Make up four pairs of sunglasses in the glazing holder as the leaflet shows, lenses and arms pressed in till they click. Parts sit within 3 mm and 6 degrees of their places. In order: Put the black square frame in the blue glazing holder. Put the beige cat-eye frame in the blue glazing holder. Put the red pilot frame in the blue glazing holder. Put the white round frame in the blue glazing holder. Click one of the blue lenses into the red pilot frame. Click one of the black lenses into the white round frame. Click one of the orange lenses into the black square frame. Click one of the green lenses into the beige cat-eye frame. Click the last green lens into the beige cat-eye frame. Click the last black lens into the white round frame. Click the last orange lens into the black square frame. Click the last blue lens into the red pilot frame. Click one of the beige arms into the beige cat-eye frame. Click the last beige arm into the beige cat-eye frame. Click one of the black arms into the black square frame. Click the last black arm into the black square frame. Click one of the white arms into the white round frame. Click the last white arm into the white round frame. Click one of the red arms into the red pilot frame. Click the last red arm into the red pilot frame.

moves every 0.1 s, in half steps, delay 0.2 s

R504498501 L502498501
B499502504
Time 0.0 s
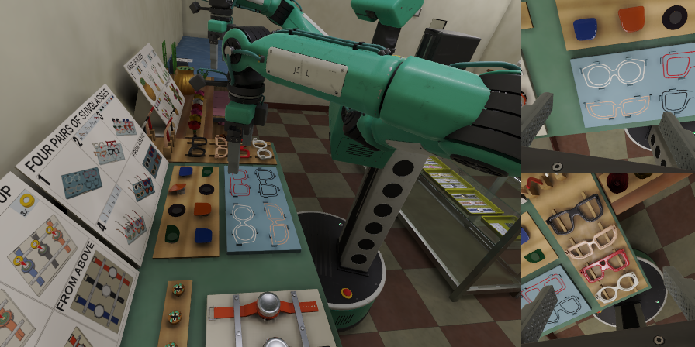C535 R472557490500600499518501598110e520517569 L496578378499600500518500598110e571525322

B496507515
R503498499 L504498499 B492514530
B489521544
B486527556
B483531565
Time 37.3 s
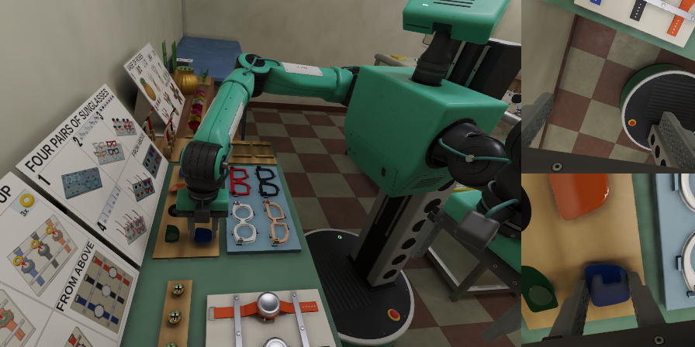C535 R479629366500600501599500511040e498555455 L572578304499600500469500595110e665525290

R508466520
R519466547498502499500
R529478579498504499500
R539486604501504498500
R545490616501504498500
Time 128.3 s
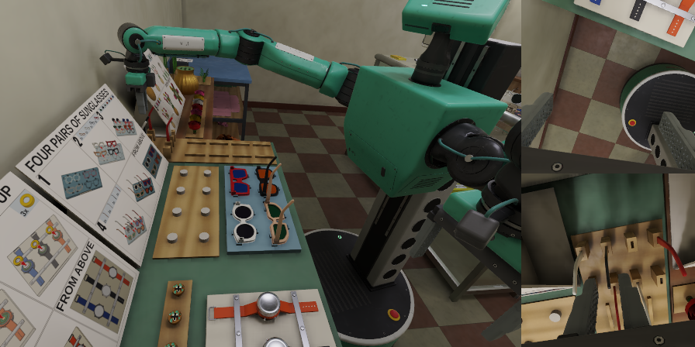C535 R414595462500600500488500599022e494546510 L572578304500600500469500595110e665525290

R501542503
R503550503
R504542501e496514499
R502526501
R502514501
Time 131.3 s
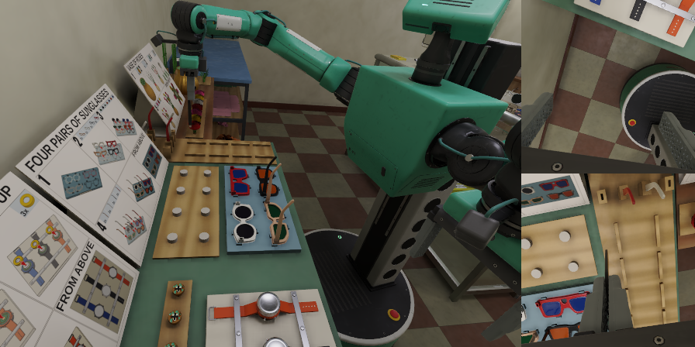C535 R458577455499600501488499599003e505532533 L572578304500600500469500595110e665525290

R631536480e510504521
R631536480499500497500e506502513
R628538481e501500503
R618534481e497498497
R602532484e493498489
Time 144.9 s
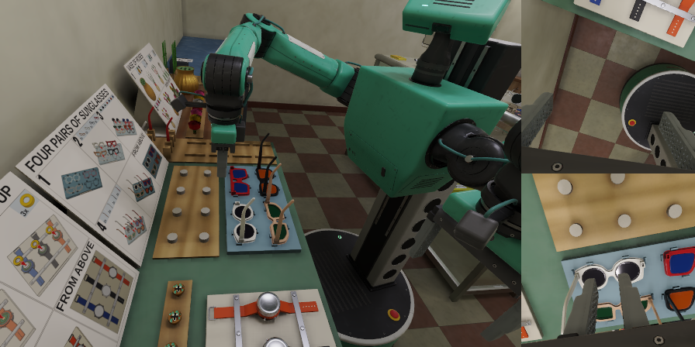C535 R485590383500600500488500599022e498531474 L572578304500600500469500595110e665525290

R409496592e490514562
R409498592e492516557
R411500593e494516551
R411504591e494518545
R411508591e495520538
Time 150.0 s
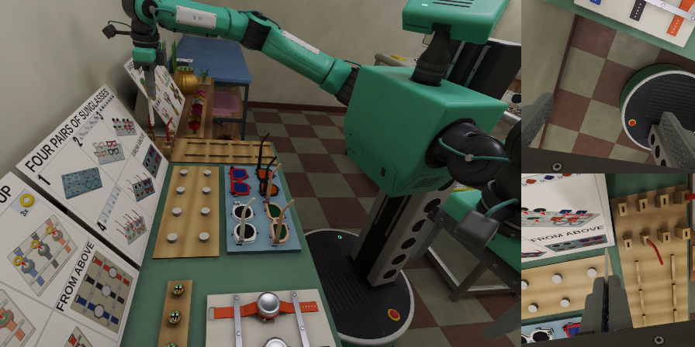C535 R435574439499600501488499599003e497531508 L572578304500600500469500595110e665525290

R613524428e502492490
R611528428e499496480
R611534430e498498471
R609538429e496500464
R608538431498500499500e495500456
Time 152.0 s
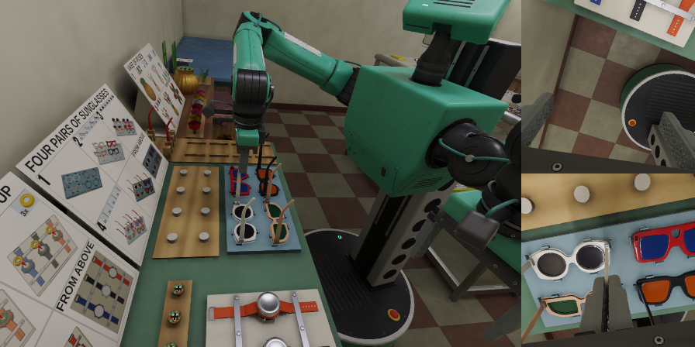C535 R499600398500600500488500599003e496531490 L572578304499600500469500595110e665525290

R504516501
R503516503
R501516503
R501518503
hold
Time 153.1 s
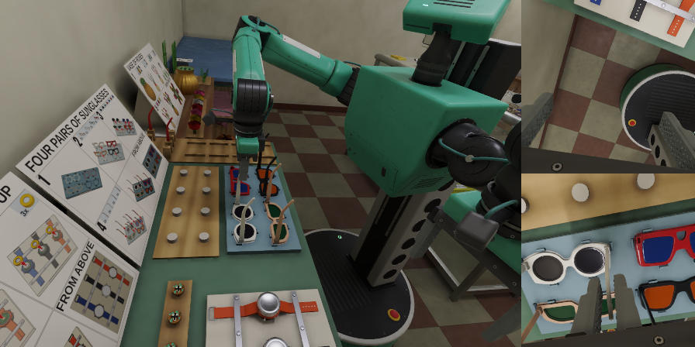C535 R499605397500600500488500599015e495534490 L572578304500600500469500595110e664525290

R501492503
R499472502e507480498
R499448504500500500507e510472502
R498438506e509474505
R491444514
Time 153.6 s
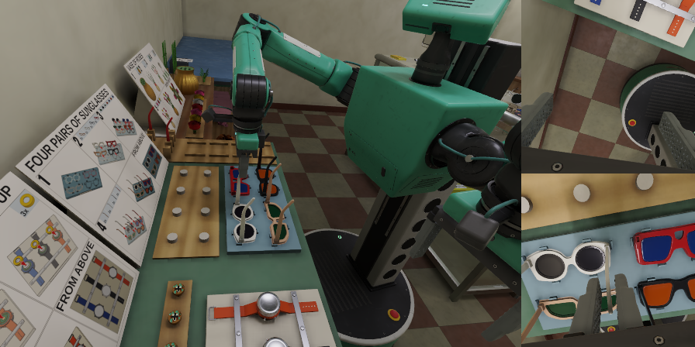C535 R499599398500600500487500599018e497531490 L572578304500600500469500595110e665525290

R468462535
R445482559
R427492578
R417496589e503512573
R413494592
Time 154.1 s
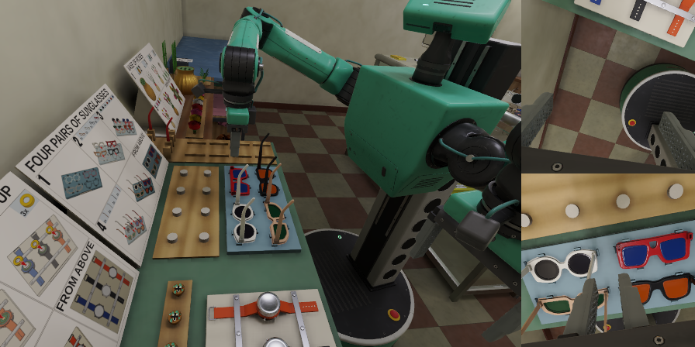C535 R488590409500600500487500599022e497530502 L572578304499600500469500595110e665525290

R413494592
R413498592
R411502591e507518551
R411506591e506518543
R413510592e505520538
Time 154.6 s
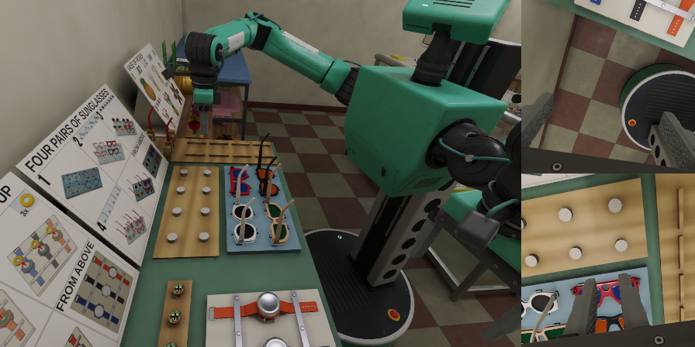C535 R466590431500600499487501599022e499534517 L572578304499600500469500595110e665525290

R413514592e504520531
R414514590
R421512584
R431510573
R451508552
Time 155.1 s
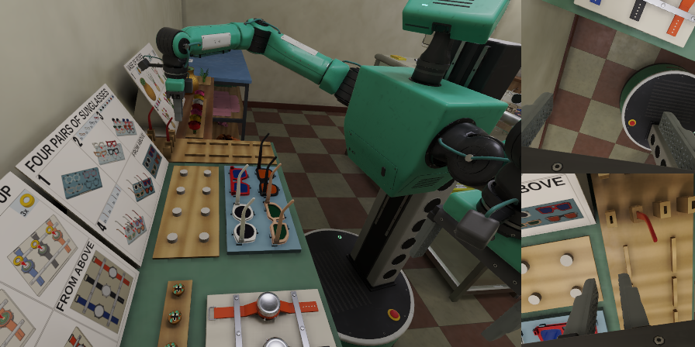C535 R443593455500600499487501599022e500539528 L572578304499600500469500595110e665525290

R469504533
R486500516
hold
hold
hold
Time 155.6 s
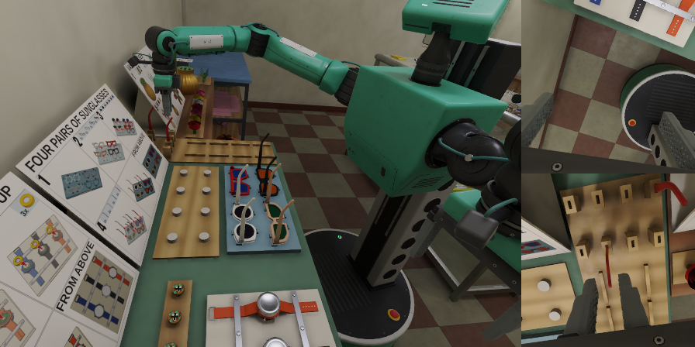C535 R432595465500600499487501599022e500542530 L572578304499600500469500595110e665525290

hold
R503498499
hold
hold
R502498501
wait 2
R501514503
R501530503
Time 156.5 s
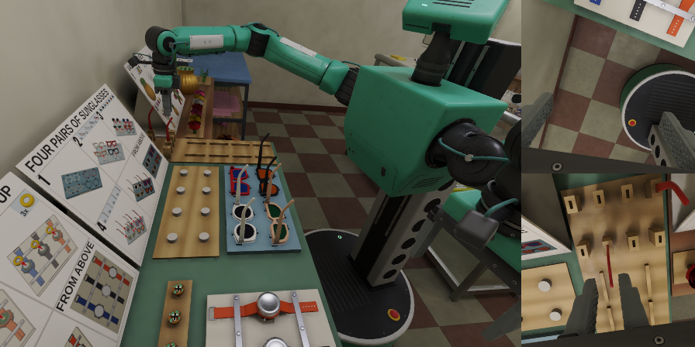C535 R433595465500600500487500599022e500542530 L572578304500600500469500595110e665525290

R501544503
R501546503
R501540503e495512496
R501528503
R502512501
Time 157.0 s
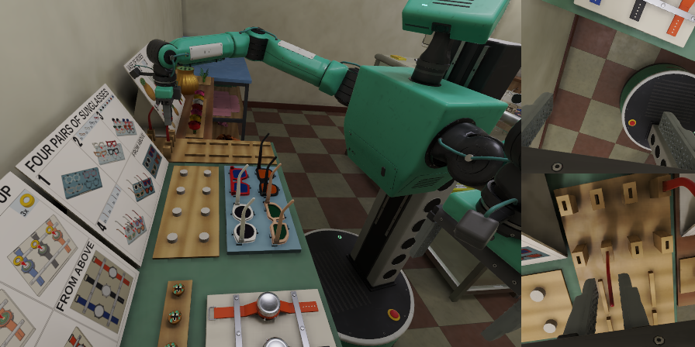C535 R432605465500600500488500599022e499546530 L572578304500600500469500595110e665525290

R502506501
hold
hold
R502498501502500501478
hold
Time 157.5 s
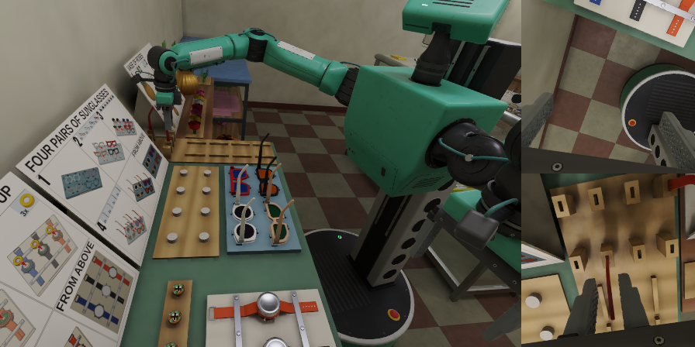C535 R432608465500600500488500599022e499547530 L572578304500600500469500595110e665525290

hold
hold
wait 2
R501468503
R502438501
R505422498
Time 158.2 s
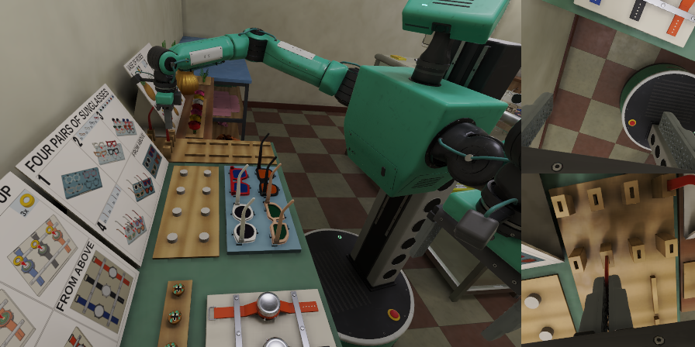C535 R432608465500600501488499599003e499547530 L572578304500600500469500595110e665525290

R512428491
R534448470
R560474447e505478493
R584486428e502478488
R597488416498502499500e499480480
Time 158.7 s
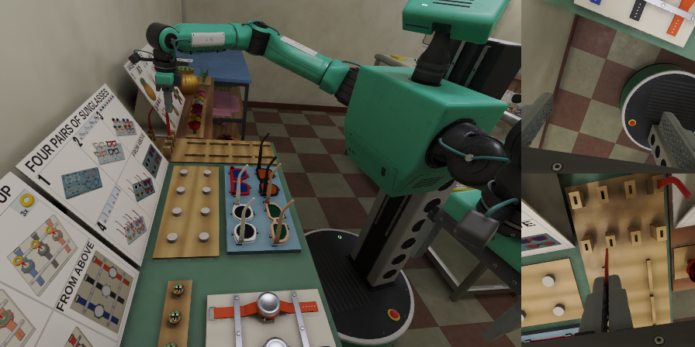C535 R437591460499600500487500599003e501539529 L572578304500600500469500595110e665525290

R603490410
R603494410
R603498410
R604504408e490482445
R603508410e491480437
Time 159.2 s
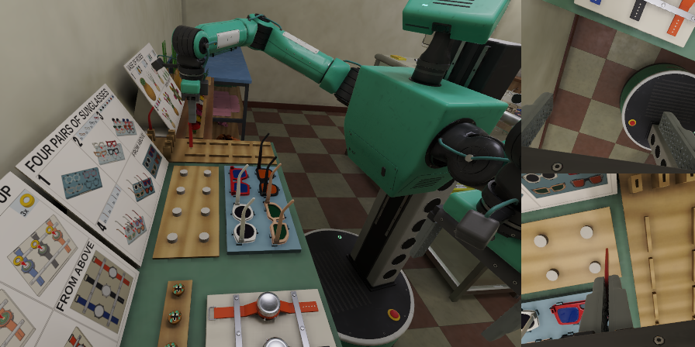C535 R461589439499600500488500599003e500535524 L572578304500600500469500595110e665525290

R600510413e491484431
R590512422e491490431
R575514436e493494438
R549520460
R526524482
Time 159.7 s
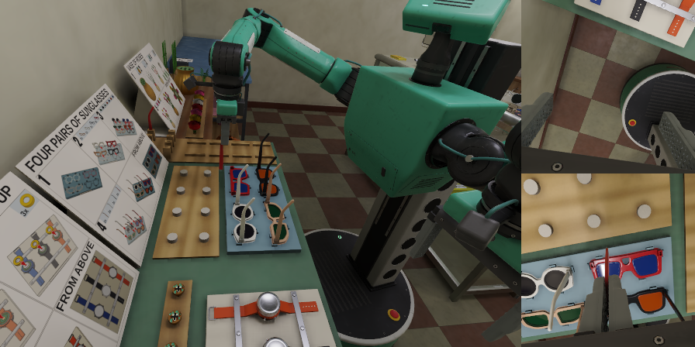C535 R489592413499600501488499599003e498529504 L572578304500600500469500595110e665525290

R510516495
hold
hold
hold
hold
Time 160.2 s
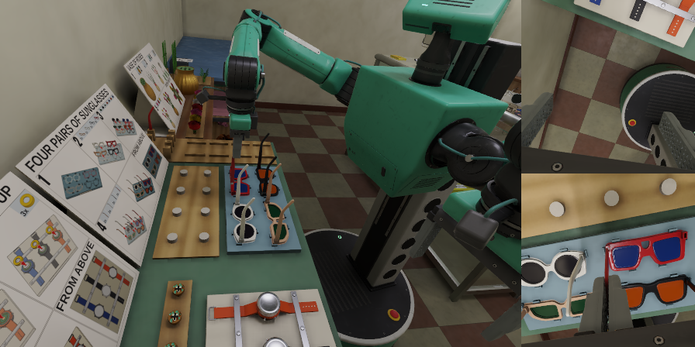C535 R494596409500600500488500599003e497531502 L572578304500600500469500595110e665525290

R499498504
R498498506
hold
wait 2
R509516503
R517532506
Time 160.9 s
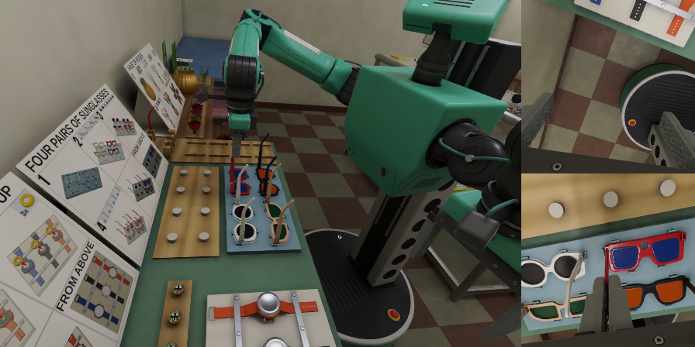C535 R493596409500600500488500599003e497531502 L572578304500600500469500595110e665525290

R513534505
R506526502
R501520503
R501516503
R501516503
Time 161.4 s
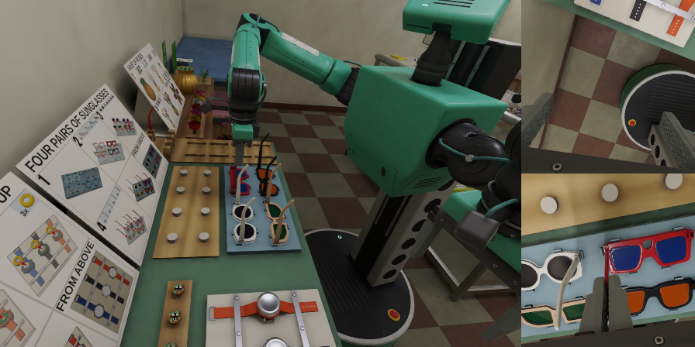C535 R496603410500600500488500599003e496534502 L572578304499600500469500595110e665525290

R501518503
hold
R501516504
hold
hold
R501508504
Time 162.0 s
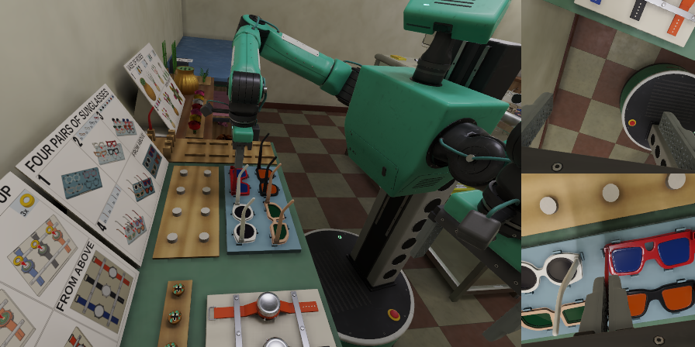C535 R496604410499600500488500599003e495535502 L572578304499600500469500595110e664525290

R501500504501500498512
R501498504
hold
hold
R504492501
R502472501e505482498
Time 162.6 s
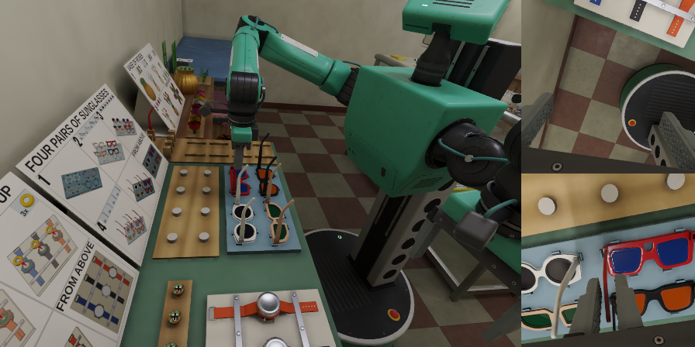C535 R495604410500600500488500599015e495535502 L572578304500600500469500595110e665525290

R499448502500500500507
R495438507
R486444516
R461464537
R436484558
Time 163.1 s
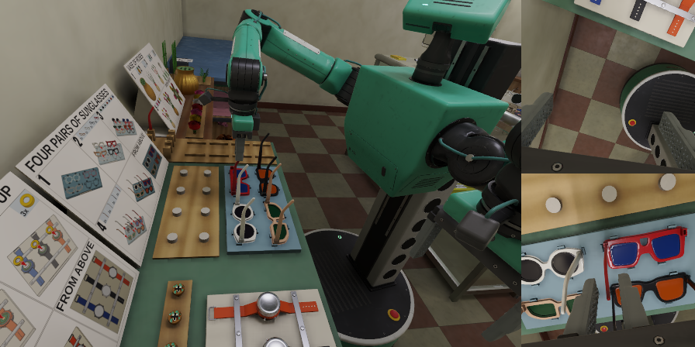C535 R495595410500600500488500599022e497530503 L572578304500600500469500595110e665525290

R417494576e507512558
R408496584e509512558
R405494587
R405494587
R405498587
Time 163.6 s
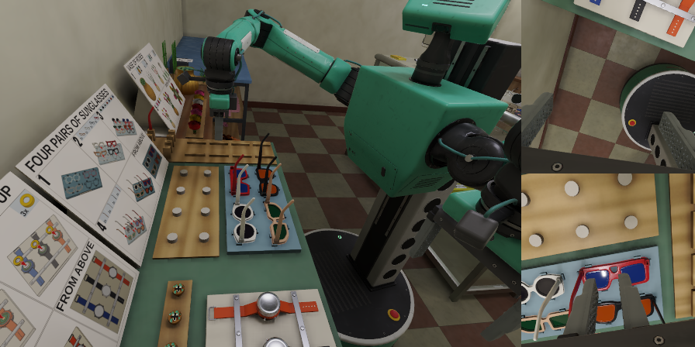C535 R475590428500600500488500599022e499533520 L572578304499600500469500595110e665525290

R404500588e505516532
R402502588e504512523
R403504586
R405508587
R405510587501500503500
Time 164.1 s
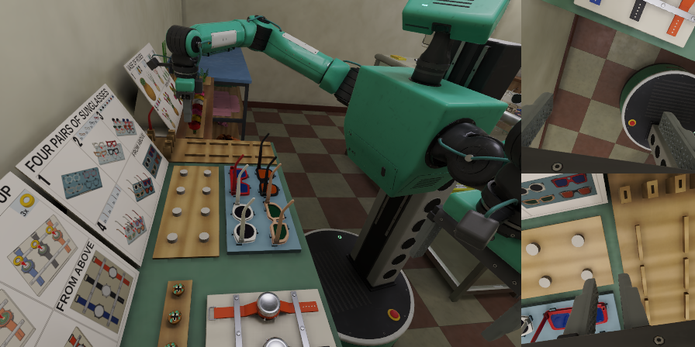C535 R451590449501600499488501599022e501537528 L572578304499600500469500595110e665525290

R403510586
R406512583
R412510577
R422508569
R444504550
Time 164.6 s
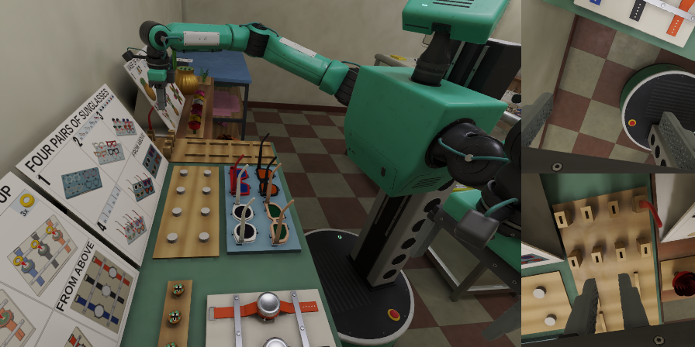C535 R425593472501600499488501599022e499543528 L572578304499600500469500595110e665525290

R465502532
R484498513
hold
hold
hold
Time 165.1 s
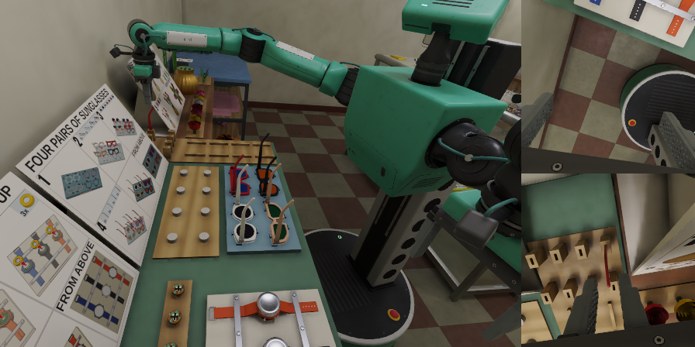C535 R411595484500600499488501599022e496546522 L572578304500600500469500595110e665525290

hold
R501500498
hold
hold
hold
R504514499
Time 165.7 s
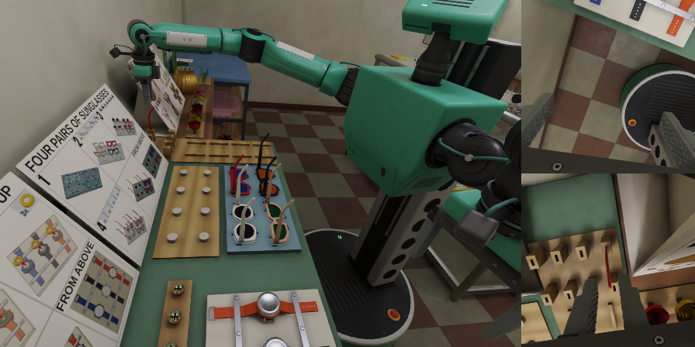C535 R411595483500600500488500599022e496546521 L572578304500600500469500595110e665525290

R505530498e498508499
R503544499
R502546501502498501500
R502540501
R502526501500500500500
